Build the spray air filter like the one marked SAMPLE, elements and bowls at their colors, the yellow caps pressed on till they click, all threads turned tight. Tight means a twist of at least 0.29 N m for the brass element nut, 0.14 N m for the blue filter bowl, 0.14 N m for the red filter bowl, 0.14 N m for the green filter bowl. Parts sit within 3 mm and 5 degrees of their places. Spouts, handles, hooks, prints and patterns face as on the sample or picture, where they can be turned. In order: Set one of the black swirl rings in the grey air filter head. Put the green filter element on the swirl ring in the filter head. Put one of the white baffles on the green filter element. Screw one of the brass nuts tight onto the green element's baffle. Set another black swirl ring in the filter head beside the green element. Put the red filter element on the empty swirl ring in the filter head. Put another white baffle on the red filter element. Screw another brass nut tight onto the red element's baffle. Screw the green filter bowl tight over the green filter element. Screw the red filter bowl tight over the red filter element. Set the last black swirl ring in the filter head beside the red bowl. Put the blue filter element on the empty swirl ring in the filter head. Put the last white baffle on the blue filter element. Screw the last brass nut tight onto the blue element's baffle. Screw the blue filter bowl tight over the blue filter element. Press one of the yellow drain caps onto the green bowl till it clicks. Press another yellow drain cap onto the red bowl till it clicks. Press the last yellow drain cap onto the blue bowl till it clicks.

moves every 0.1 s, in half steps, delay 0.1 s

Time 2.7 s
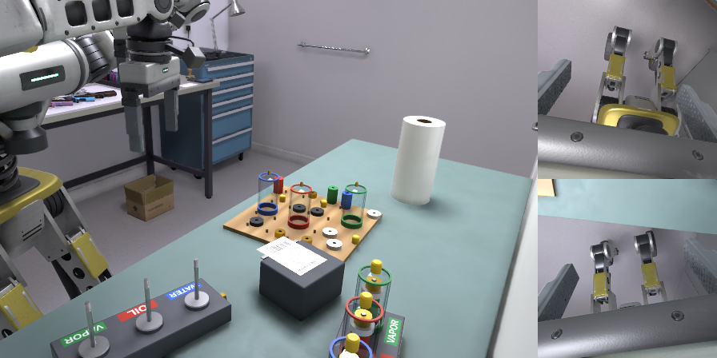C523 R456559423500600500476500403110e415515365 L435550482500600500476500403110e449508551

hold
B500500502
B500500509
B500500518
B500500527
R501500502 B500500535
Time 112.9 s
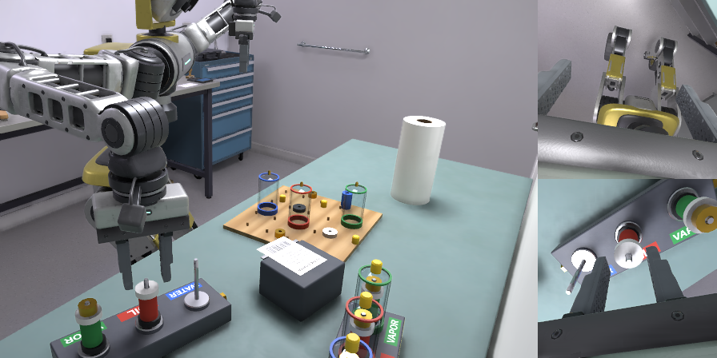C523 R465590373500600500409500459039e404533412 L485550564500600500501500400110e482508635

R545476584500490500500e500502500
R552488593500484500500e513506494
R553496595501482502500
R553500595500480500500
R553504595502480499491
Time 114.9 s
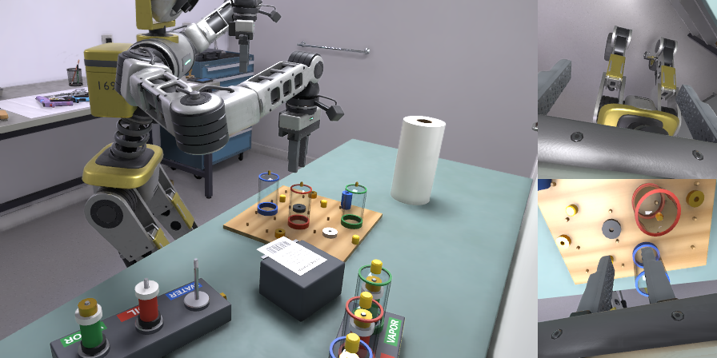C523 R523590477499600500456500410030e480550421 L485550564500600500501500400110e482508635

R548534588499480498500
R543552579501480497500
R533564559502484499500
R519570534502490499500
R509560514501494497500
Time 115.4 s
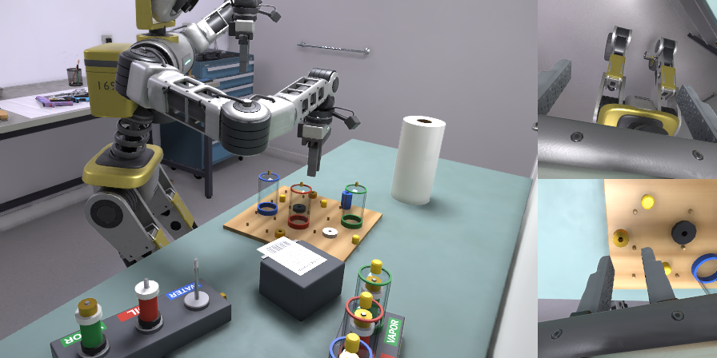C523 R533604495499600500470500405030e493557436 L485550564500600500501500400110e482508635

R503538503
R500520500
R500508500500500500500
hold
hold
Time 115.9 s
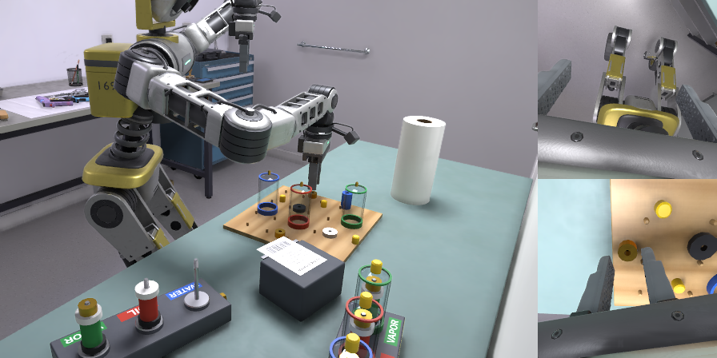C523 R533610496500600500471500404030e493560436 L485550564500600500501500400110e482508635

hold
R500510500
R500524500
R498530501
R498526501
R500518500
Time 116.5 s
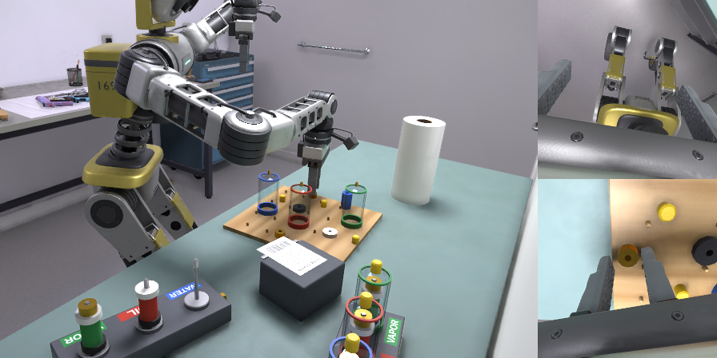C523 R533614496500600500471500404030e492562436 L485550564500600500501500400110e482508635

R502510499
hold
hold
R498500501500500500482
hold
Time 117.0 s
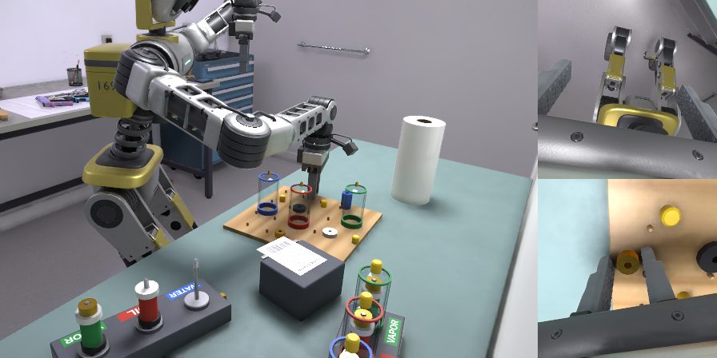C523 R533616496500600500471500404029e492562436 L485550564500600500501500400110e482508635

hold
hold
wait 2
R499476498500502500500
R498448494500506500500
R491422484500510500500
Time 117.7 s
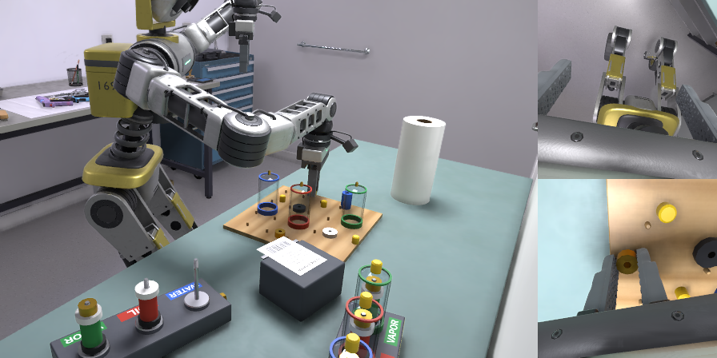C523 R533611495500600500469500405021e492560435 L485550564500600500501500400110e482508635

R482412468500512500500
R470422444500514500500
R460440426501514502500
R453458416501512502500
R451474410498512501500
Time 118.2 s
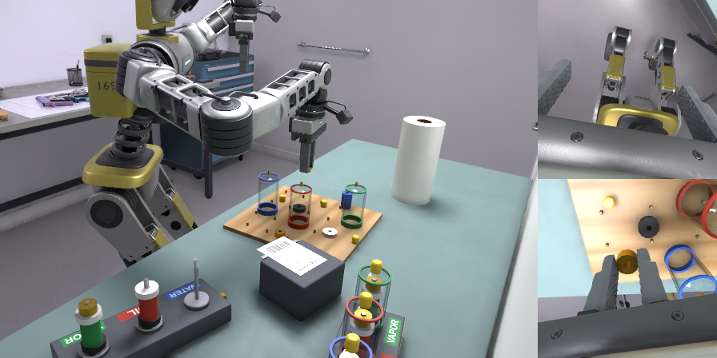C523 R524592479501600501458501409021e482552422 L485550564500600500501500400110e482508635

R449488409498514501500
R448494407501514502500
R448494407501512502500
R448496407500512500500
R450496407498514501500
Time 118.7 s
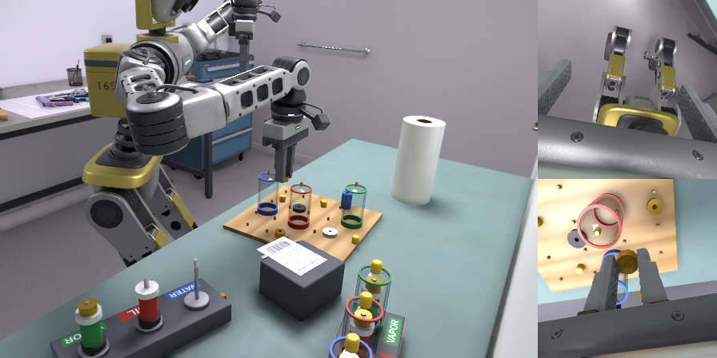C523 R510590453501600501447501415021e455547407 L485550564500600500501500400110e482508635

R450494407499514503500
R448494407500512500500
R447496405500512500500
R447496405498512501500
R450496407500514500500e415480510
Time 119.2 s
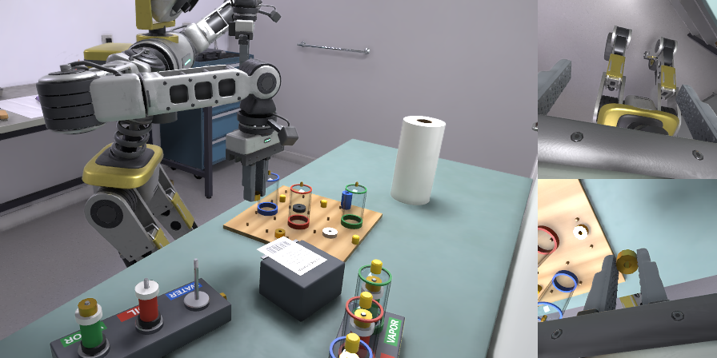C523 R495588427500600500437500422021e427538405 L485550564500600500501500400110e482508635

R448496407500514500500
R448494407500514500500
R448494407498512501500
R448496407498512501500
R450496407498514501500e462498514
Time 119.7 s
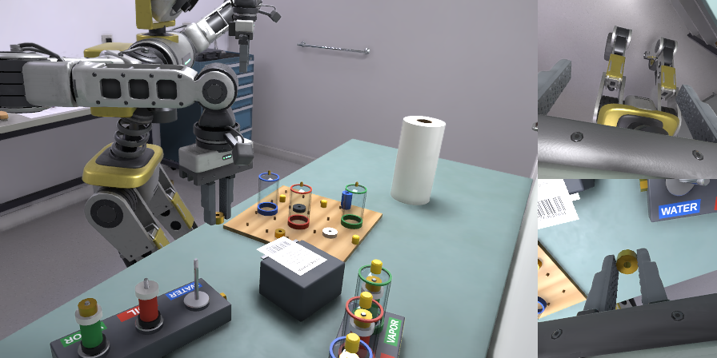C523 R481587402500600500428500431021e409533410 L485550564500600500501500400110e482508635

R450496407500514500500
R448496407500512500500
R449498409498512501500
R456500419498514501500
R465502435498514501500
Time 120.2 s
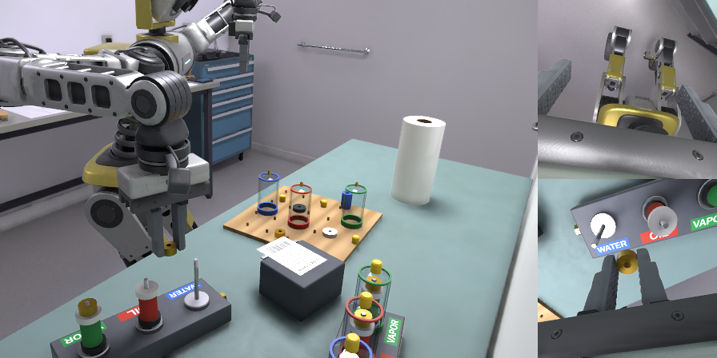C523 R467587377501600500419501441021e404533412 L485550564500600500501500400110e482508635

R479506458498510501500
R488506476
R495506489501502502500
hold
R500502500
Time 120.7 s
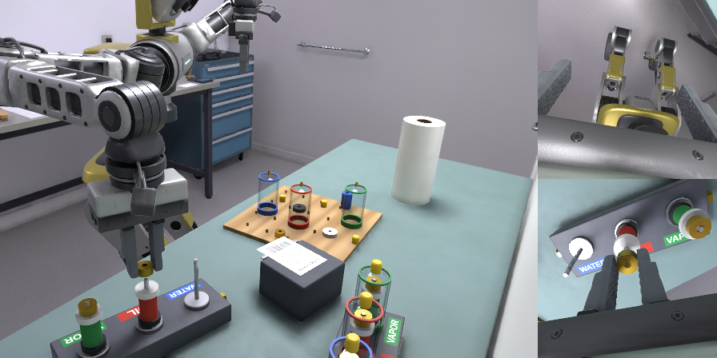C523 R463588370500600500416500445021e404533412 L485550564500600500501500400110e482508635

hold
hold
R501500502500498500500
R501502502499488498500
R500504500499476498500e496506501
R500504500500470500500
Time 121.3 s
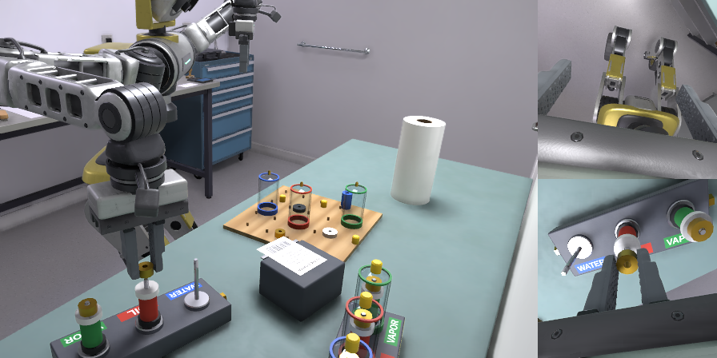C523 R463589371501600500422500437021e404533412 L485550564500600500501500400110e482508635

R500506500501472502500
R500508500500482500500
R500510500
R500510500
R500510500
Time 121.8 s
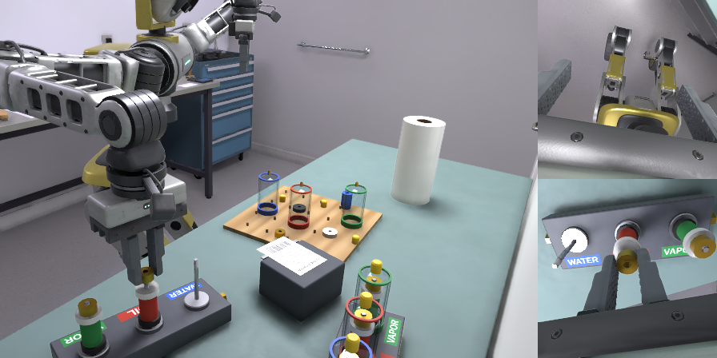C523 R463591371500600500432500427021e404534412 L485550564500600500501500400110e482508635

R500512500
R500512500
R500508500
R500504500
R500500500
hold
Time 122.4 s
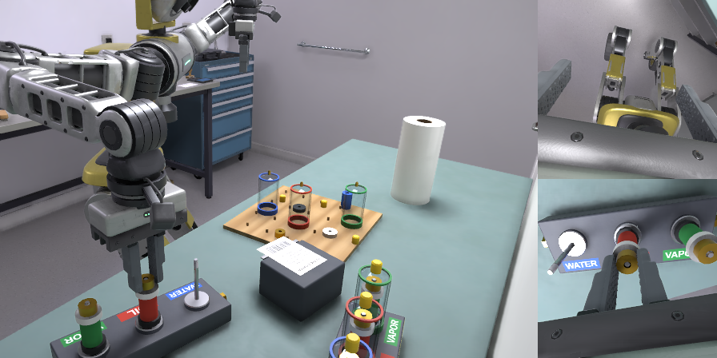C523 R463593370500600500432500427021e404534412 L485550564500600500501500400110e482508635

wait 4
R500500500500544500500
R500500500500588500500
R500500500500602500500e502496499
R500500500500602500500
R500500500500602500500
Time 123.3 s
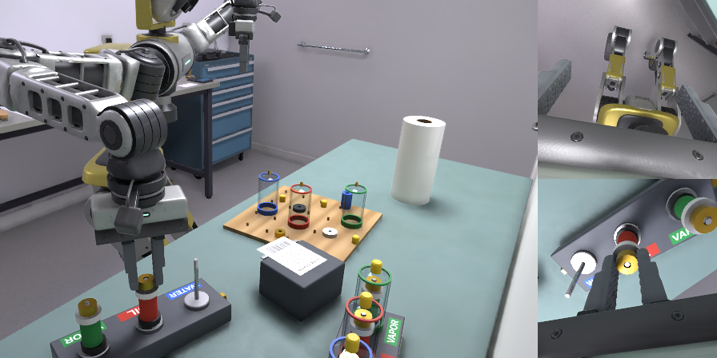C523 R463593370500600500402500480021e404532412 L485550564500600500501500400110e482508635

R500500500500604500500e502496499
R500500500500604500500
R500500500500604500500
R500500500500604500500
R500500500500602500500e502498499
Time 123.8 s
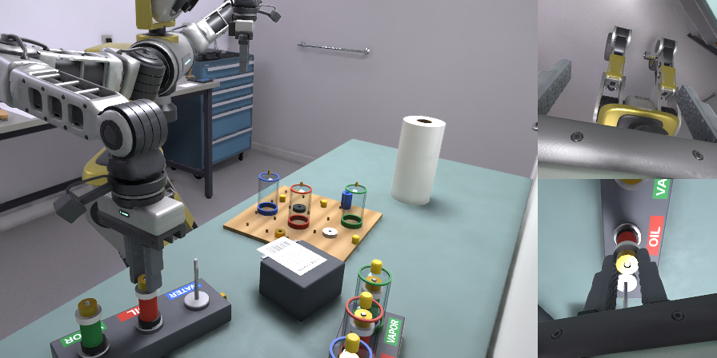C523 R463593370500600500430500571021e405530412 L485550564500600500501500400110e482508635

R500500500500602500500
R500500500500604500500
R500500500500604500500
R500500500500604500500e502498499
R500500500500604500500
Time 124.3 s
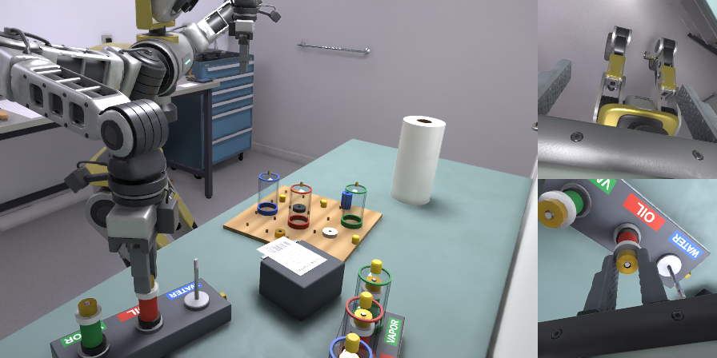C523 R463593370500600500520500598021e405529412 L485550564500600500501500400110e482508635

R500500500500604500500
R500500500500604500500
R500500500500602500500e501494502
R500500500500602500500
R500500500500604500500
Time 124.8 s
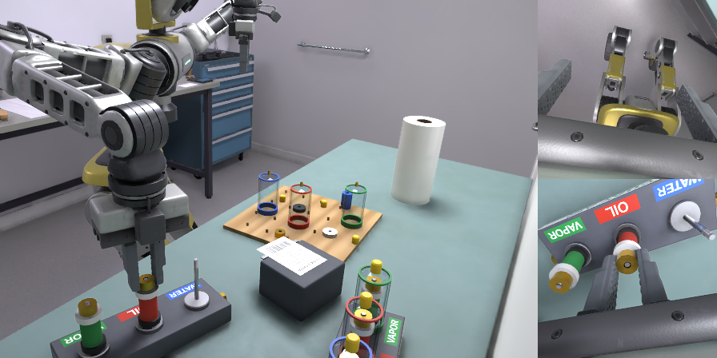C523 R463593370500600500593500538021e406526412 L485550564500600500501500400110e482508635

R500500500500604500500
R500500500500604500500e501494502
R500500500500604500500
R500500500500604500500
R500500500500604500500
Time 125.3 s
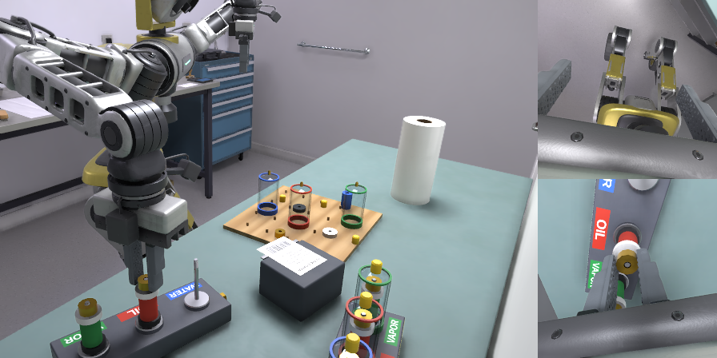C523 R463593370500600500582500443021e407523413 L485550564500600500501500400110e482508635

R500500500500602500500e503490501
R500500500500602500500
R500500500500604500500
R500500500500604500500e505488503
R500500500500596500500
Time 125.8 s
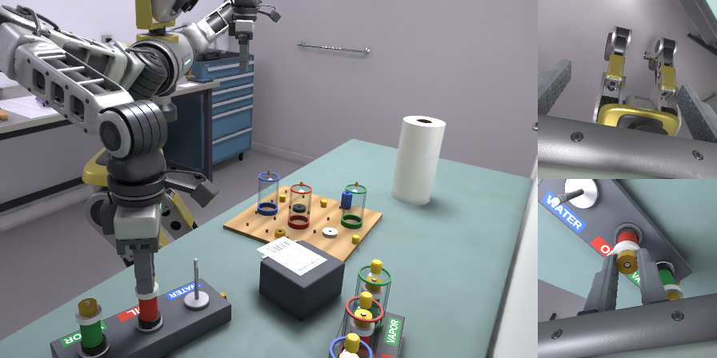C523 R463593370500600500498500400021e409519413 L485550564500600500501500400110e482508635

R500500500500560500500
hold
hold
R500500500500500500500
R500500500500502500510
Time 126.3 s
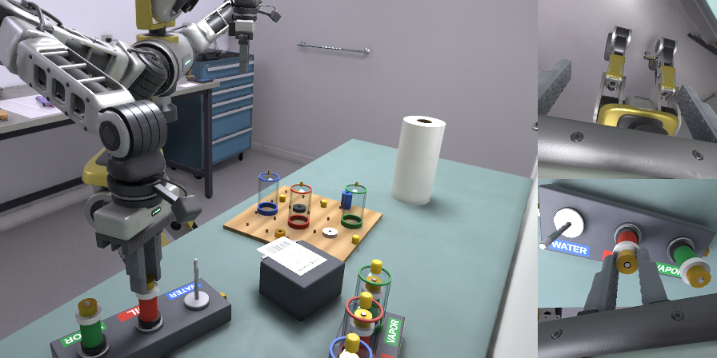C523 R463593370500600500463500407021e409518414 L485550564500600500501500400110e482508635

R500500500500500500509
R500500500500492500500
R500500500500456500500
R500500500500416500500e493514498
R500500500500400500500
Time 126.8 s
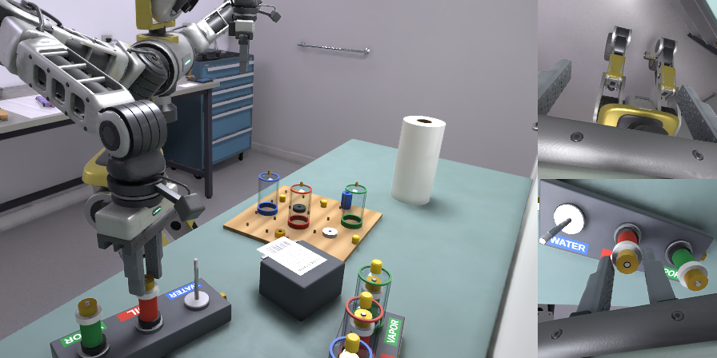C523 R463593370500600500485500401030e408520413 L485550564500600500501500400110e482508635

R500500500500396500500
R500500500498396501500e493514498
R500500500498396501500
R500500500500396500500
R500500500500396500500e495516497
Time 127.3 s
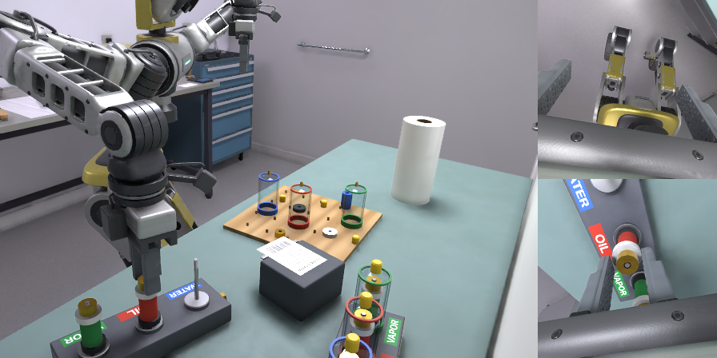C523 R463593370500600500574500433030e407523413 L485550564500600500501500400110e482508635

R500500500500396500500
R500500500500394500500
R500500500500396500500
R500500500500396500500e495516497
R500500500500396500500
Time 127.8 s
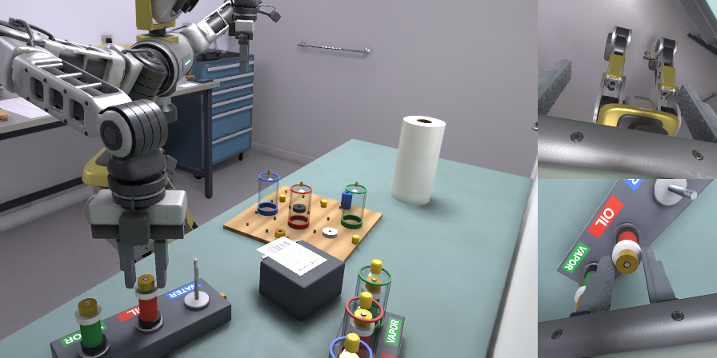C523 R463593370500600500597500526030e406527412 L485550564500600500501500400110e482508635

R500500500500396500500
R498500501500396500500
R500500500500396500500e497510499
R500500500500396500500
R500500500500394500500
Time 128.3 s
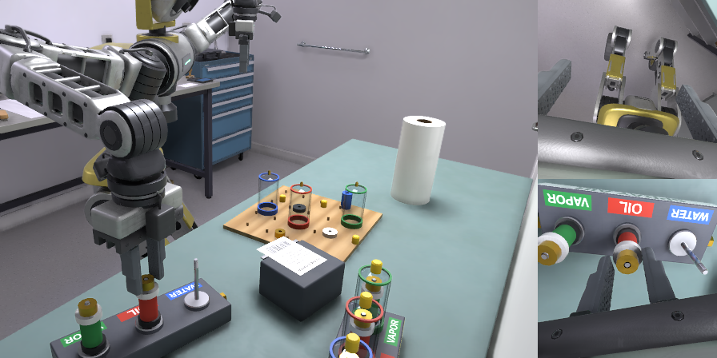C523 R463593370500600500531500595030e405529412 L485550564500600500501500400110e482508635

R500500500500394500500e497512499
R500500500500396500500
R500500500500396500500
R500500500500396500500
R500500500500396500500e499510498
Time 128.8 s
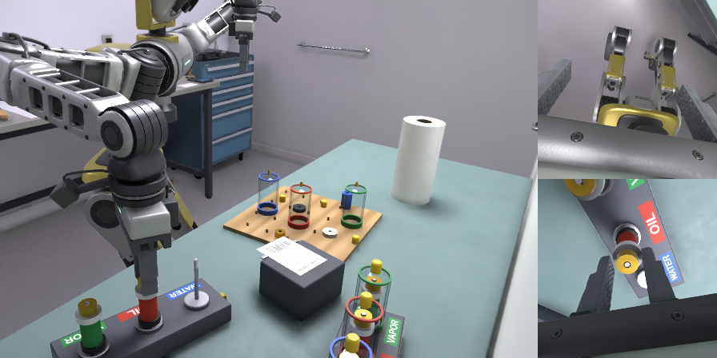C523 R463593371500600500437500577030e405530412 L485550564500600500501500400110e482508635

R500500500500396500500
R500500500500396500500
R500500500500396500500
R500500500500396500500e499512498
R500500500500396500500
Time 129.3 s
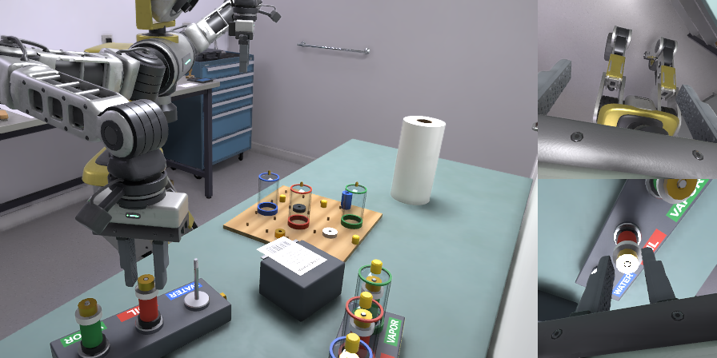C523 R463593371500600500401500489030e404533412 L485550564500600500501500400110e482508635

R500500500500396500500
R500500500500402500500
R500500500500440500500
R500500500500480500500
hold
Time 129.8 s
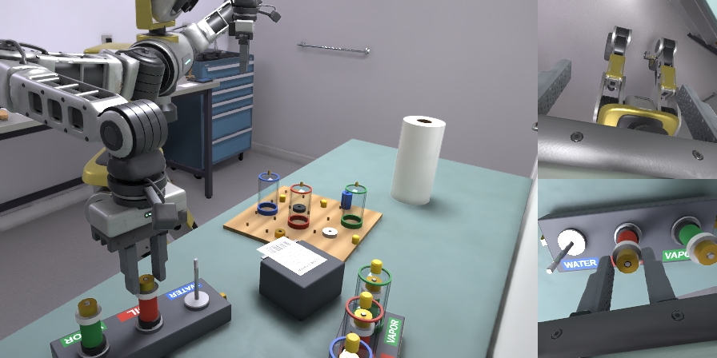C523 R463593371500600500435500424030e404533412 L485550564500600500501500400110e482508635

R500500500500500500470
hold
hold
R500500500
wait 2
R500500500500544500500e498504501
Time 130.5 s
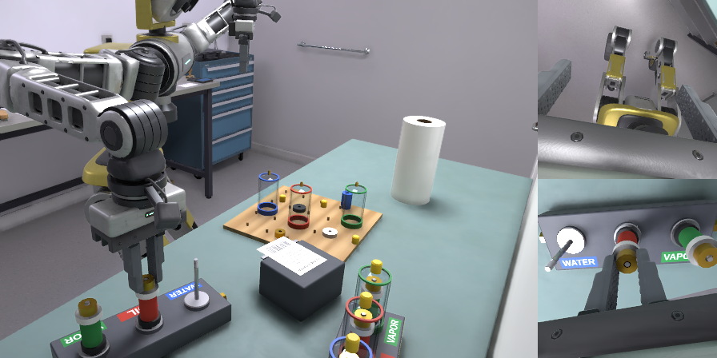C523 R463593371500600500436500423020e404533412 L485550564500600500501500400110e482508635

R500500500500588500500
R500500500500604500500
R500500500500604500500e502496499
R500500500500604500500
R500500500500604500500
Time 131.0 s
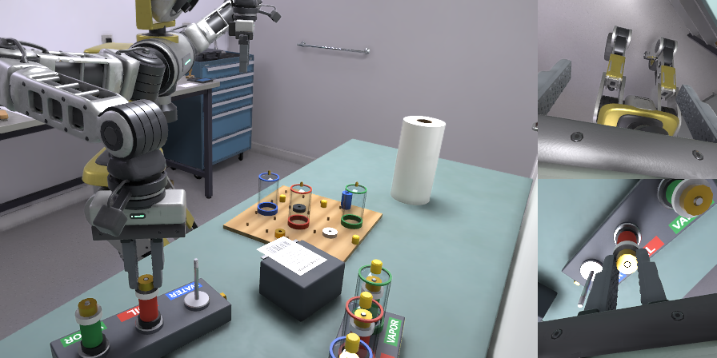C523 R463593371500600500400500505020e404532412 L485550564500600500501500400110e482508635

R500500500500604500500e502498499
R500500500500604500500
R500500500500606500500
R500500500500606500500
R500500500500604500500e502498499
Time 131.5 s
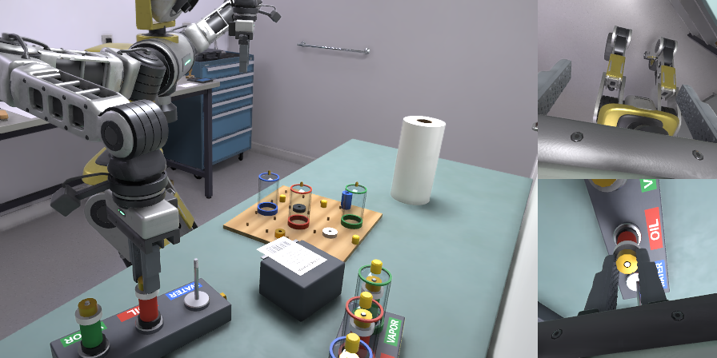C523 R463593370500600500450500587020e405530412 L485550564500600500501500400110e482508635

R500500500500604500500
R500500500500604500500
R498500501500604500500
R498500501500604500500e499492503
R500500500500604500500
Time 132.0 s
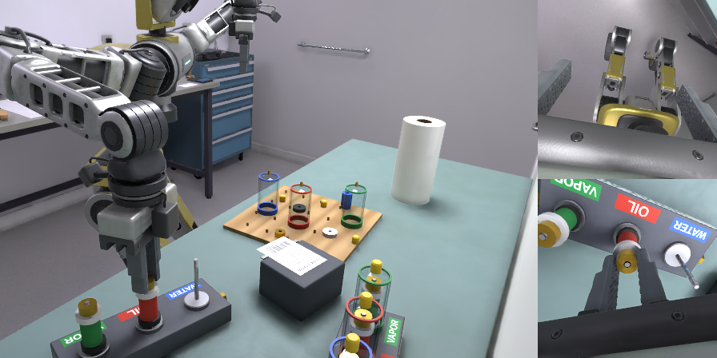C523 R463594370500600500545500589020e405528412 L485550564500600500501500400110e482508635

R500500500500606500500
R500500500500606500500e501494502
R500500500500604500500
R500500500500604500500
R500500500500604500500e503490501
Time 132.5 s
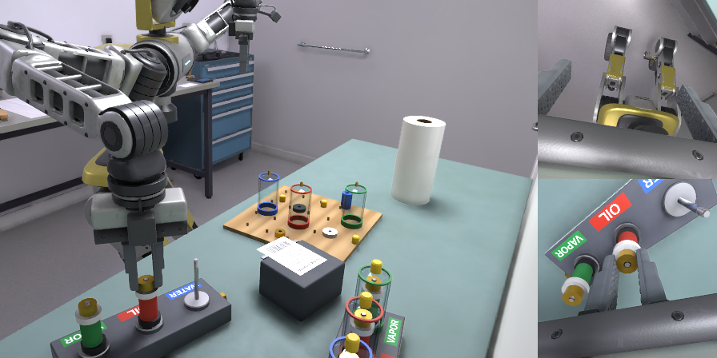C523 R463594370500600500599500511020e406525413 L485550564500600500501500400110e482508635

R500500500500604500500
R501500502500604500500
R501500502500604500500e503492501
R500500500500604500500
R500500500500604500500
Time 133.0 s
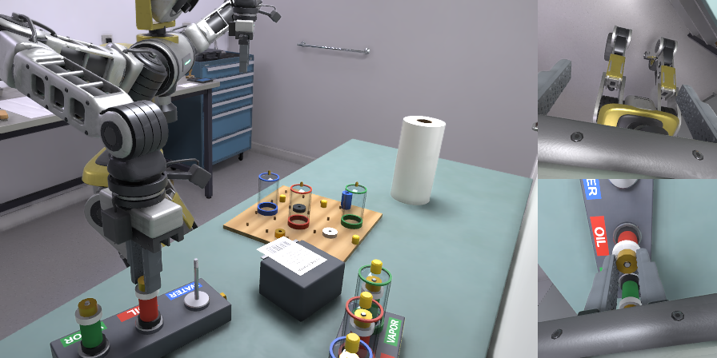C523 R463594370500600500563500423020e407523413 L485550564500600500501500400110e482508635

R500500500500606500500e503492501
R500500500500606500500
R500500500500604500500
R500500500500596500500
R500500500500560500500
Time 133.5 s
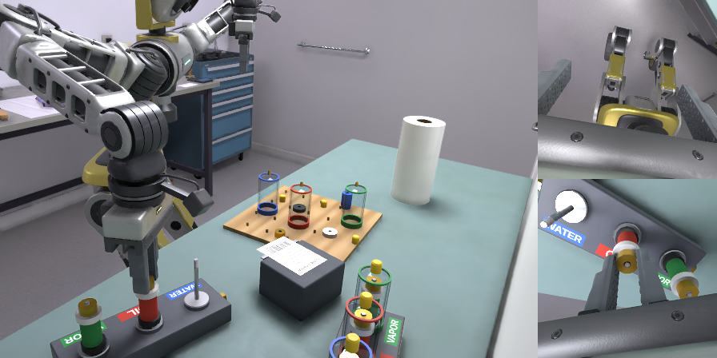C523 R463594370500600500472500404020e409519413 L485550564500600500501500400110e482508635

R500500500500522500500
hold
hold
R500500500500500500510
hold
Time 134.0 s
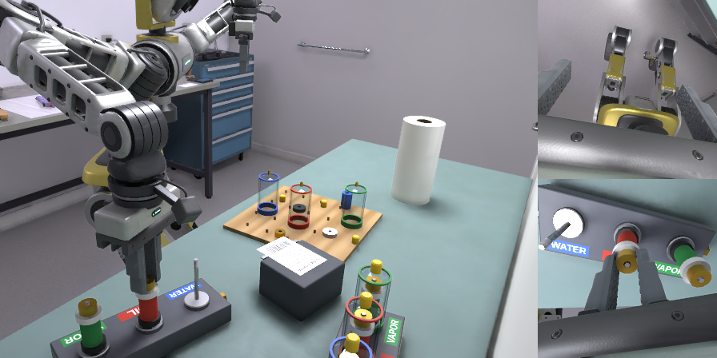C523 R463594370500600500462500407030e409518413 L485550564500600500501500400110e482508635

hold
hold
R500500500500492500500
R500500500500454500500
R500500500500416500500e491516499
R500500500500400500500
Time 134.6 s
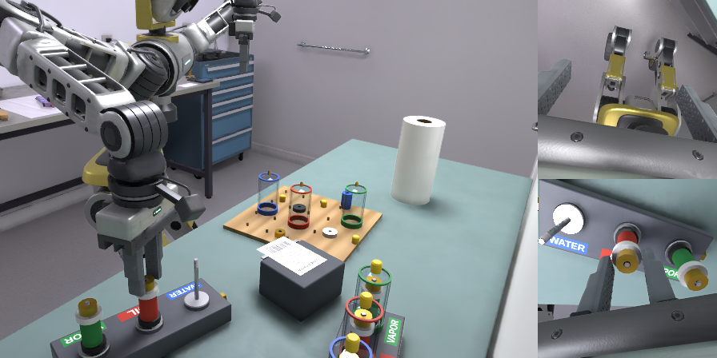C523 R463594370500600500485500401030e408520413 L485550564500600500501500400110e482508635

R500500500500396500500
R500500500500396500500
R500500500500396500500e493514498
R500500500500396500500
R500500500500396500500
